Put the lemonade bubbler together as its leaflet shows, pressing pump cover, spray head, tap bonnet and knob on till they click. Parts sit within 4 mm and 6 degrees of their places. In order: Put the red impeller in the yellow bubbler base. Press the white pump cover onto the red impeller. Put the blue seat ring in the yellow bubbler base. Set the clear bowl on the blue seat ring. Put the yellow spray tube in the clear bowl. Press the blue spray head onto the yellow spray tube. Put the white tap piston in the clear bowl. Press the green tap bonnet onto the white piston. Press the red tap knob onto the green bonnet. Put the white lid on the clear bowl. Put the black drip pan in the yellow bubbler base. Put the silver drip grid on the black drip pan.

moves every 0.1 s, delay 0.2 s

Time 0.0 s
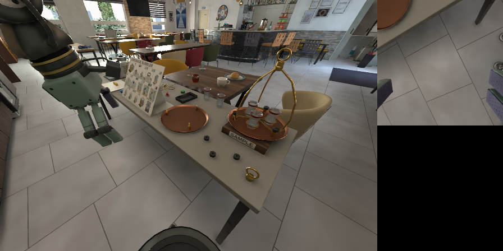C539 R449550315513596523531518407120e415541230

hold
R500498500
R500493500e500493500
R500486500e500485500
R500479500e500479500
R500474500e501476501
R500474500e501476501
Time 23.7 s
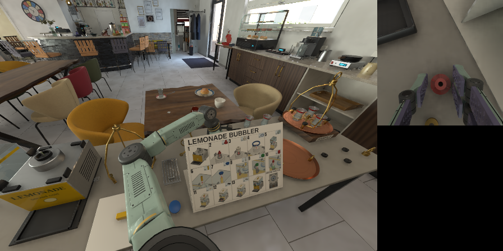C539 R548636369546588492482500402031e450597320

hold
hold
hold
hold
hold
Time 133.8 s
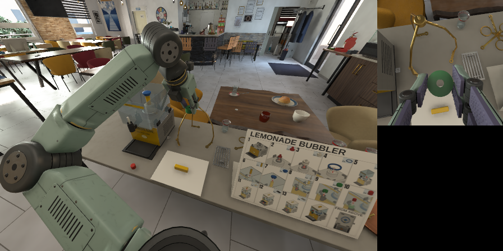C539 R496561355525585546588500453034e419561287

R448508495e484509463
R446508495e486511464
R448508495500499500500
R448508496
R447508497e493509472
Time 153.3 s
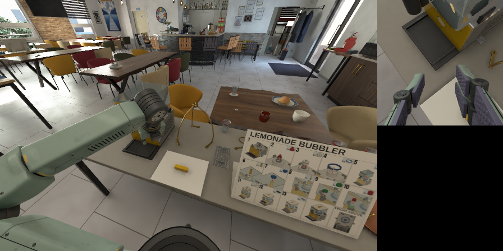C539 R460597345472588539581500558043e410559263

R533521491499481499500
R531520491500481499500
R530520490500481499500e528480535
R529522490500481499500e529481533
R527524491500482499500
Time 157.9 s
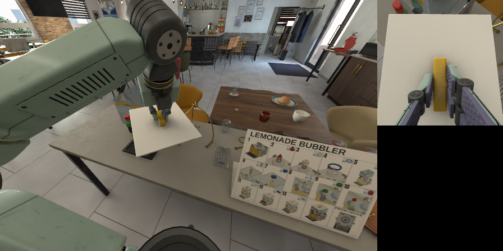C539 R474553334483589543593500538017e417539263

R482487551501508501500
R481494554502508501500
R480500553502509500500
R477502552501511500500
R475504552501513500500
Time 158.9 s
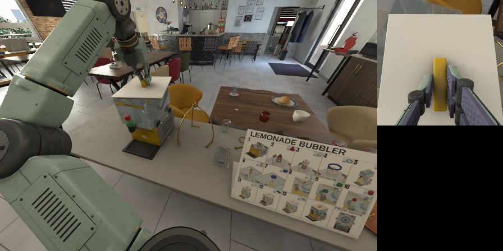C539 R451543383504589546600499493017e425544287

R480516534501512500500
R488518520501507501500
R495512508501503501500
hold
hold
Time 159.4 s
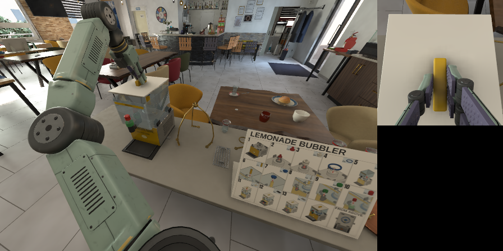C539 R440551402515589544595499468017e433547300

hold
R500500500
hold
R500500501
hold
hold
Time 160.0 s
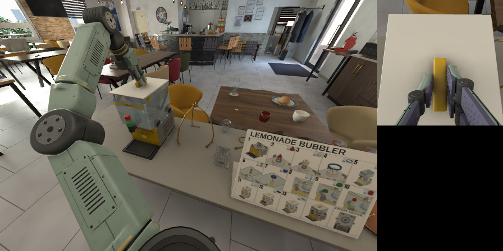C539 R439552402515588544595500468017e433548300

hold
R501502500501500498500
R501504501502500497500
R501505502502500496500
R501505502501500497500
R500505501
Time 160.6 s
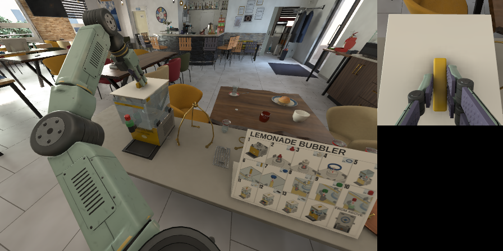C539 R440553403517587545595498468017e432550300

R499506500
R496505498
R494503497
R496502498500500501500
R501504499499500503500e500504502
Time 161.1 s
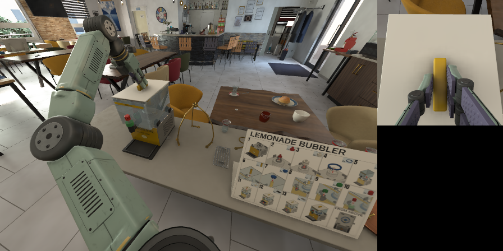C539 R439556403519587546595496468017e430552299

R503505500499500504500
R503504501499500503500
R502502501
hold
hold
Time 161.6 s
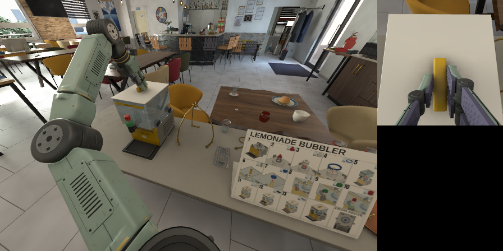C539 R439559403515588545595500468017e429554299

hold
R501500500500500500516
hold
hold
hold
hold
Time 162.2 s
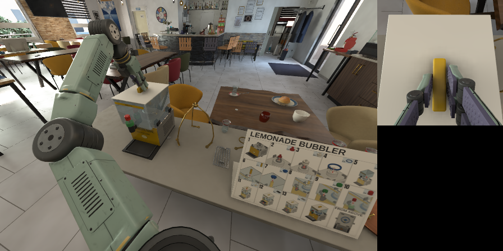C539 R439559403515588545595500468023e430554300

hold
hold
hold
R500485500
R503471499500501500482
R518466495500503500500
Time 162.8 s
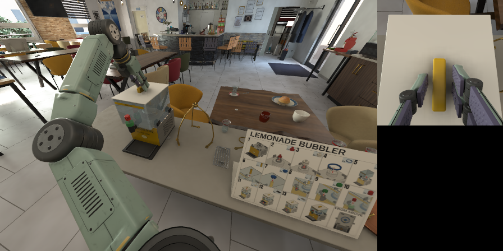C539 R439559403515588545595500468033e430554300

R534471491501505500500
R546480488501508500500
R551490486501509500500
R555497485501509500500
R556500484501509499500
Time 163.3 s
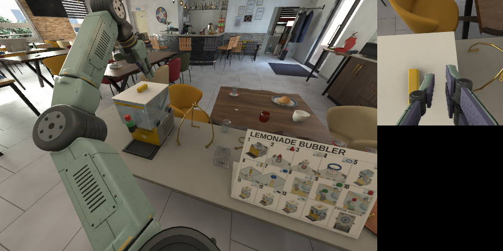C539 R454544399519588544592500460015e435546301

R554501484500509499500
R553502484500509499500
R554502483500509499500
R554503482500509499500e507505510
R553503481500508499500
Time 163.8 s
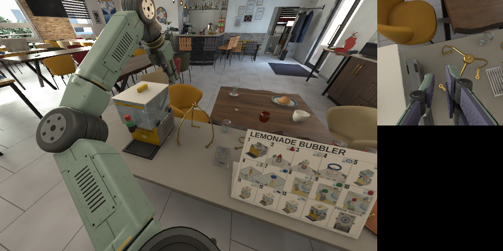C539 R482545391526587542584501446015e434547302

R552504481500508499500
R553504480500508500500
R553505480500508500500
R554505480500508500500
R552505480500507499500
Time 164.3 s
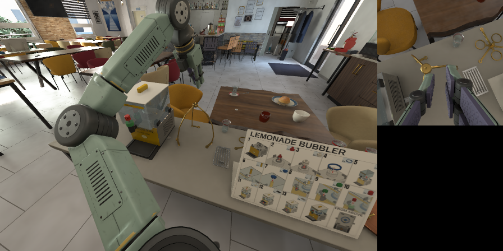C539 R511546381532587538576501435015e439548306

R551505479499507499500
R552505479499507499500
R551505479500507500500e523497514
R552506478500507500500e525498515
R552506479500507500500e527497514
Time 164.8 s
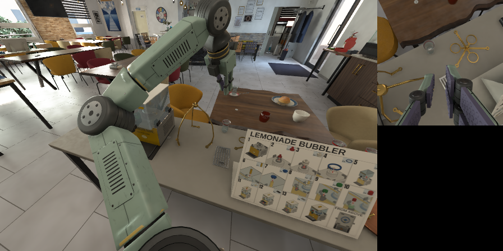C539 R538549370537587533567500426015e448546313

R551506479500507499500
R552506478500507499500
R551505479500507500500
R551505479500507500500e538502515
R548505480500506499500e540510517
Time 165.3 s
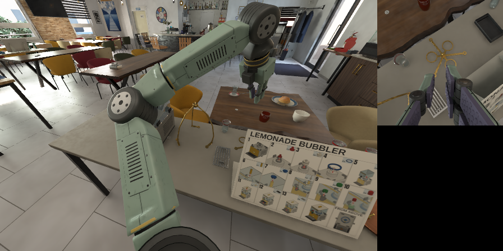C539 R565552359541587529557501418015e462544319

R540505483500505499500e533508512
R530503487500504500500
R516501493
R505500498
hold
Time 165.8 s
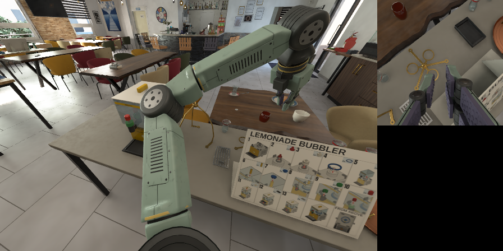C539 R586554350543587525549501413015e480545325

hold
hold
hold
B504500497
B514502491
B528505481
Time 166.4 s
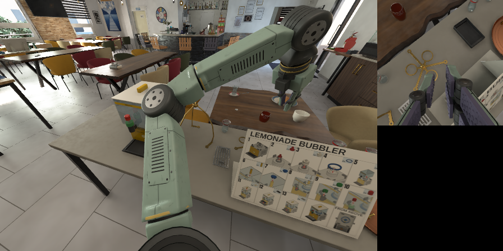C539 R586554350543587525549500413015e481545325

B542507471
B553508464
B559509460
B561509459
B559509460
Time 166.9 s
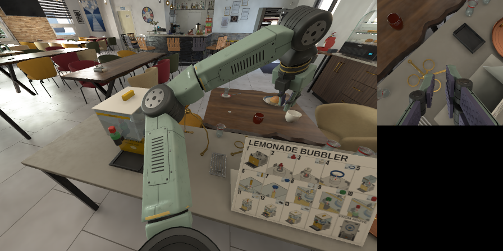C539 R586554350543587525549501413015e480545322

B552508465
B540506472
B526504481
B511502491
hold
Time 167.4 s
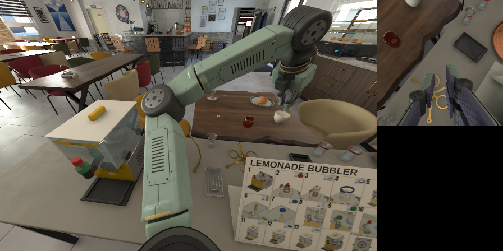C539 R586554350543587524549500413015e481545324

hold
hold
hold
hold
hold
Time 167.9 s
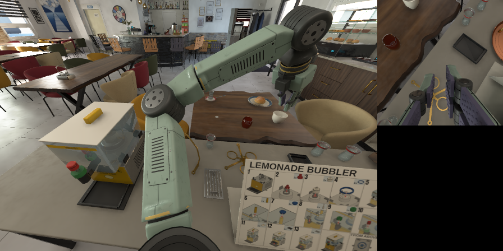C539 R586554350543587525549500413015e481545325

R511502496500505500500
R524503491500510500500
R535505487500514501500
R540505484500516501500
R543506483500517501500
R544506483500518500500
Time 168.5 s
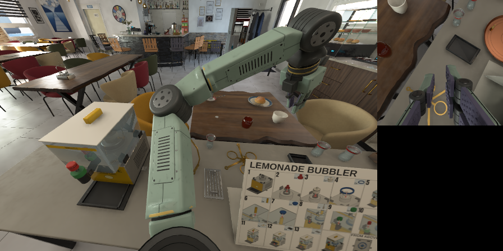C539 R595555347545587519538501408015e488545327

R544508483500518500500
R544511483500518500500
R543516482500517500500
R542522482500517500500
R536531484500514500500
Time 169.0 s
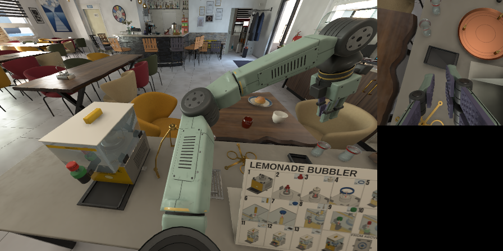C539 R617559338547588504507500400015e509548327

R528539486500511500500
R518545489500507500500
R510550492e502531508
R505549494e496529508
R503548495e494527507
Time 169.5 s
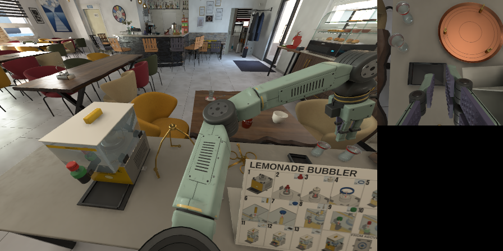C539 R634577330546589492483500401015e523558327

R501541496
R501530497
R501516498
hold
hold
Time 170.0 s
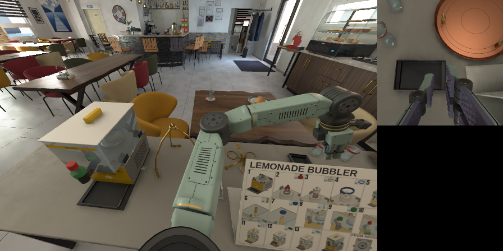C539 R636599327546588492483500401015e521570330

hold
hold
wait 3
Re497493500
R500499499e494481499
R499499499500501500500e493470497
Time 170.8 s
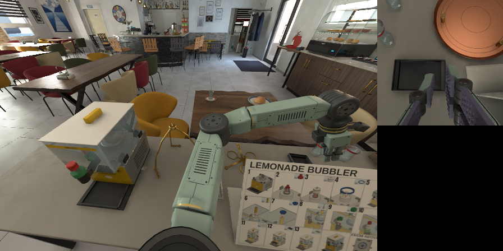C539 R636600327546588492483500401015e521570330

R499500500e493467495
Re495466493
Re497466491
Re498469490
hold
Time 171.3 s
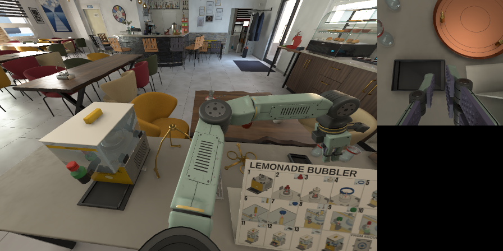C539 R636600327546588492482500402015e518557328

hold
hold
R500512499
R500526497
R500536496
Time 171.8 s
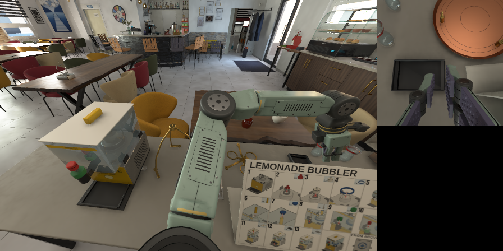C539 R636600327546588492482500402015e518549325

R500537495
R500537495
R500539495
R500538496
R500535497
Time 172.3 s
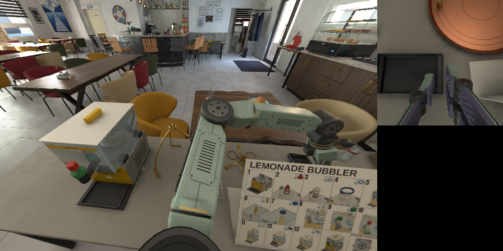C539 R636619325546588492482500402015e518555328

R500531498
R500525499
R500514500
hold
hold
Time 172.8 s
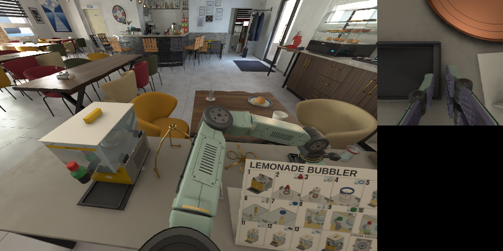C539 R636635324546588492482500402015e519563329

R500500500
R500501500500499500484
hold
R500500500500500500500
hold
hold
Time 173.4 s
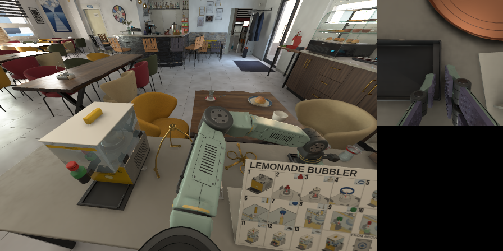C539 R636635323546588492483500401010e519563329

hold
hold
hold
R500497500
R500485500
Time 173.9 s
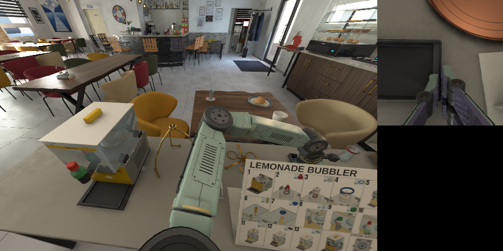C539 R636635324546588492483500401002e519564329

R499470501
R498456504500497500500e495475495
R497448508500494500500
R496445510500493500500
R495445512500492500500e493483496
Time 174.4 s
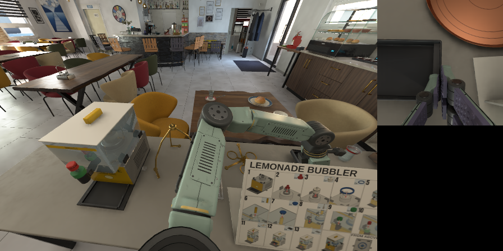C539 R636624324546588493485500401002e518558328

R495446513500491500500e495492499
R495446514500490500500e497495499
R494447514500490500500e499494498
R491447514501489500500e500495498
R486447514501488500500e497493498
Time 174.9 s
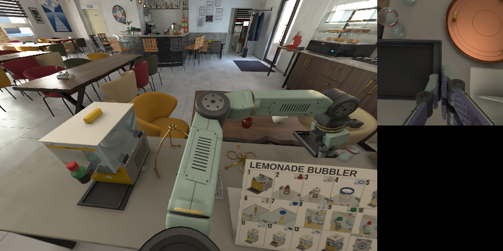C539 R634596330547588499500499400002e515549326

R481451512500488500500e495493499
R473453511500487500500e489494500
R466460510500486500500e483497502
R458467508501485500500e476500504
R452475505500485501500e468498503
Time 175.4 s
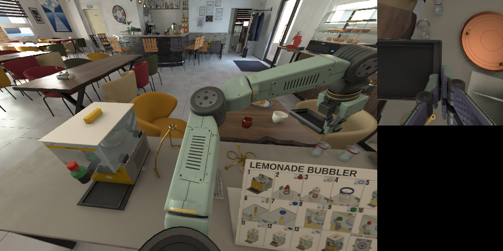C539 R625569337546588509521499402002e512546326

R447483503500486501500e461495501
R445488501500487501500
R445492500500487501500
R447493500500487501500
R456495500500489501500
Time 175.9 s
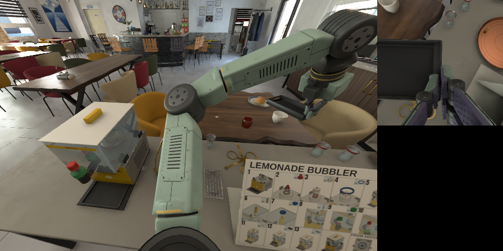C539 R600557339542588521545500411002e494544327

R467496500499492501500
R482499500
R494500499500499500500
hold
hold
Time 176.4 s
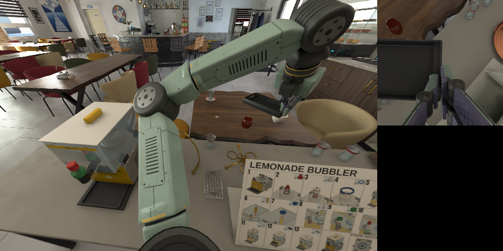C539 R580554340538588528560500420002e477542324

hold
hold
hold
R500501500
hold
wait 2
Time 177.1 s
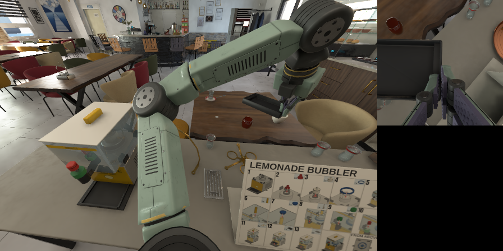C539 R580554339538588528560500420002e477542324

B496500501
B486502505
B472505511
B458507516
B446509521
B440510523
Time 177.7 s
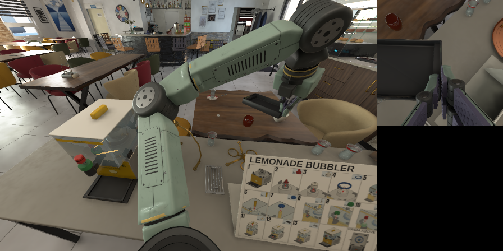C539 R580554339538588528560500420002e477542326

B439510524
B443509522
B448508520
B459507516
B472505511
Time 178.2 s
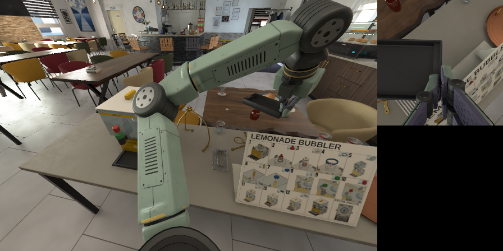C539 R580554339538588528560500420002e477542327

B487503505
hold
hold
hold
hold
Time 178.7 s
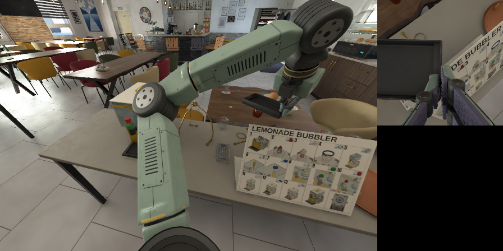C539 R580554339538588528560500420002e476542323

hold
hold
R485500498501497500500
R470501496501495499500
R455502494501492498500
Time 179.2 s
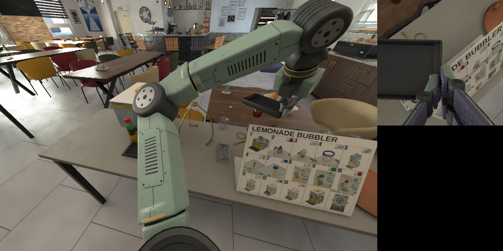C539 R579554339538588528560500420002e476542323

R448503493501491499500
R445505492501490500500e454511484
R445507491501491500500e455515483
R444510490501491500500e454518480
R445511490500491500500e456519477
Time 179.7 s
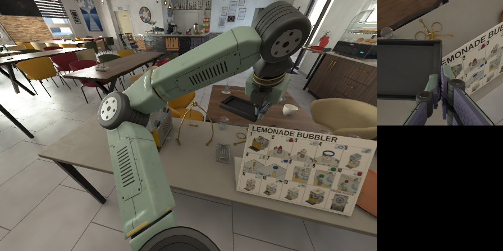C539 R555556336535586536571500430002e456546318

R445512489501490500500e452513466
R447512489501491500500e452509458
R445513488501491500500
R446514489501491500500e457518453
R446515490501491500500e459518446
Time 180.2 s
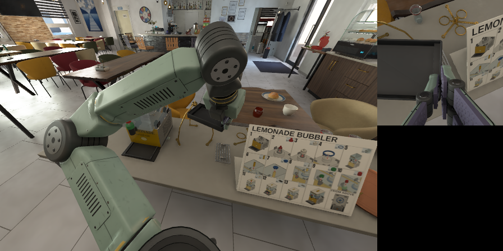C539 R526562330530585544582501442002e432554302

R446514489501491500500
R447514489501492499500
R446515489501491499500e475528442
R448516490501491500500e479526439
R447518490501491500500e486532443
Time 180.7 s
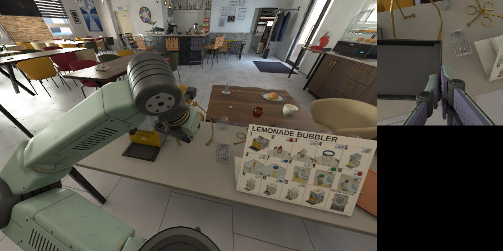C539 R498569324525583550590500456002e412568276

R448521493501492500500e490532439
R447523495501492500500e496534440
R450524496501493500500
R451528498501493500500
R455533502501493501500
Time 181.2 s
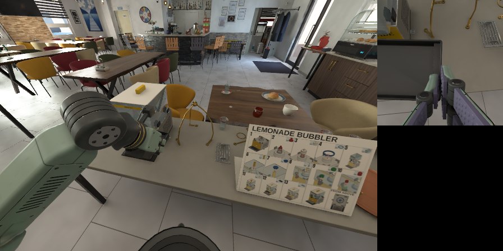C539 R471580321518581555595500470002e405585245

R460536506501494501500
R466541512500496501500
R473544517500498501500
R479547522
R483548526500499501500
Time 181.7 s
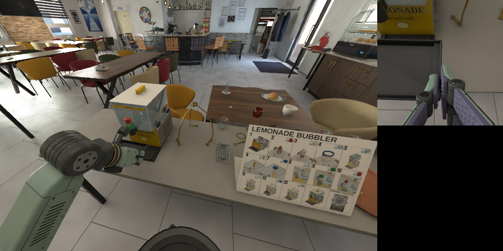C539 R450599324513581558598500478002e411609230

R488544530
R491542535
R498533542
R504523546
R507514541
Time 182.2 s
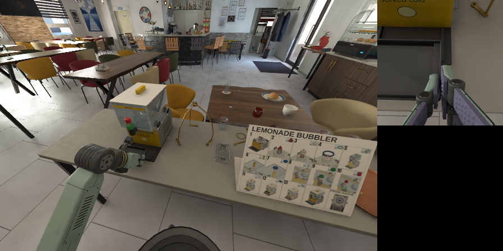C539 R442623339512581558598500479002e418625231

R507508533501500501500
R505502518
R502500507
hold
hold
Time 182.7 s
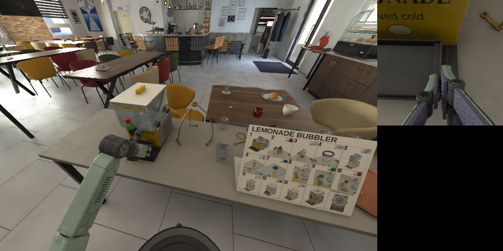C539 R444628354511581558598501479002e417625244

hold
hold
R501499501
hold
R500499501
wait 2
